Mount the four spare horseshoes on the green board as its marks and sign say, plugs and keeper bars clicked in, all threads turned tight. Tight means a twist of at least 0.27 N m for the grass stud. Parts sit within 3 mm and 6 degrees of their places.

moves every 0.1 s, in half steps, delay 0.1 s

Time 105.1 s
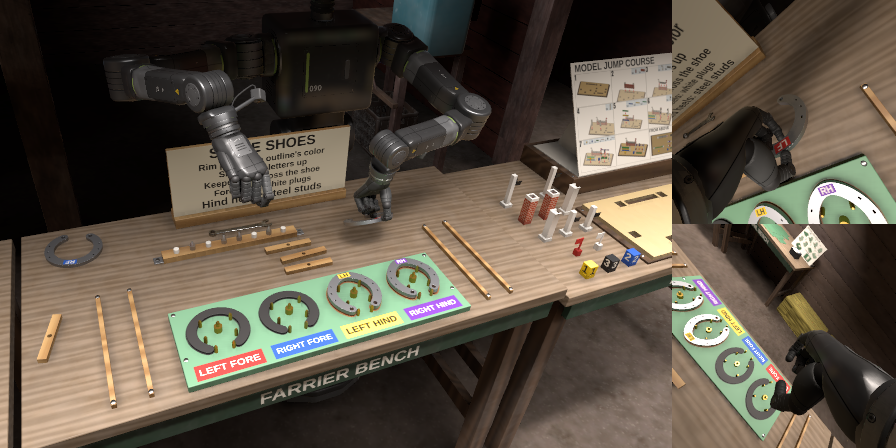C536 R471657475500600500570500428019t517523607i517571608m506544574r490540566l479539559e397625543 L545708539521590463545457421007t518468606i518437610m506455563r490457556l478458551e599653586

L502458502
Le499488496
hold
hold
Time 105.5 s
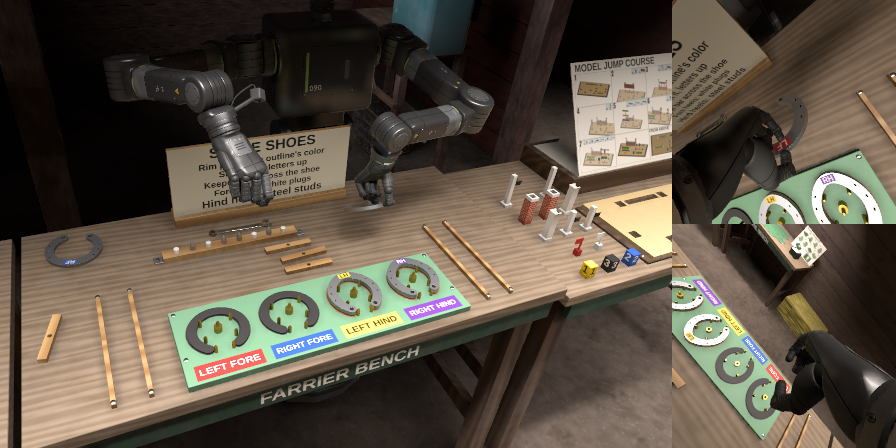C536 R471657475500600500569500428019t517523607i517571608m506544574r490540566l479539559e397625543 L544699539521590463545457421007t518468606i517437610m506455563r490457556l478458551e599649585

Lt503478487
L501496504502500500500
hold
B501495500
B502488500
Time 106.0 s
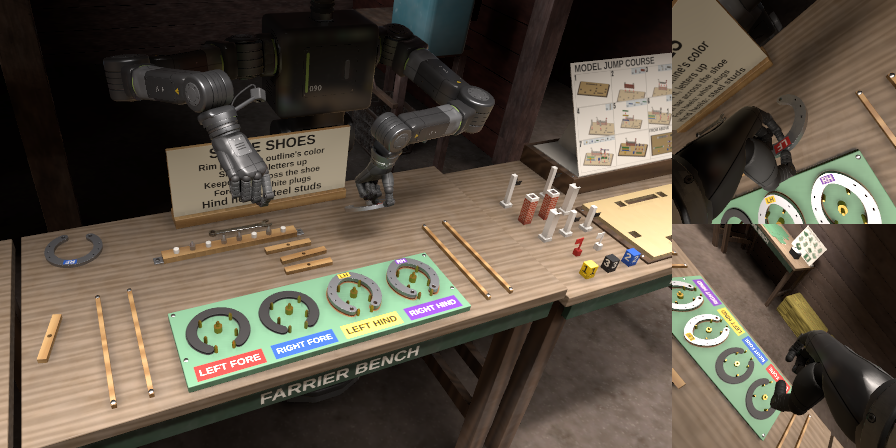C536 R471657475500600500570500428019t517523607i517571608m506544574r490540566l479539559e397625543 L545699539522591464545458421007t518468606i518437610m506455563r490457556l478458551e599648585

B502478500
B503470500
B505462500
Lt502478487i506527478 B506456500
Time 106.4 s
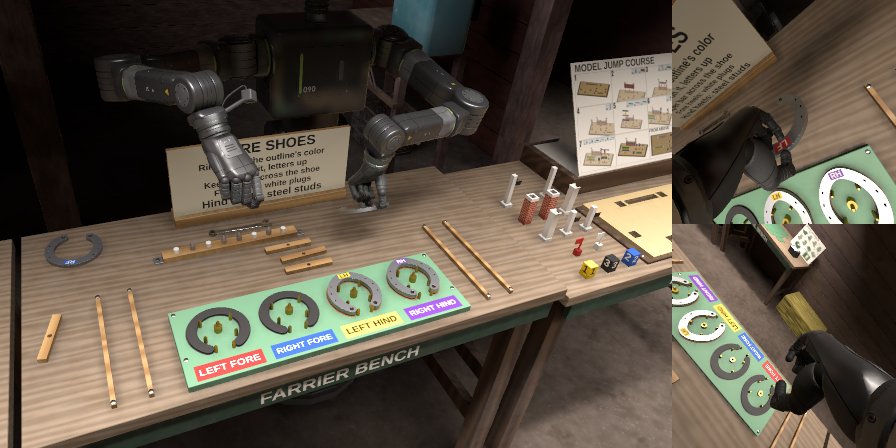C536 R465656471500600500570500428019t517523607i517571608m506544574r490540566l479539559e390625539 L538699535521591463545458421007t518468606i518437610m506455563r490457556l478458551e592648581

B506450500
B506446501
B507444501
B507443500
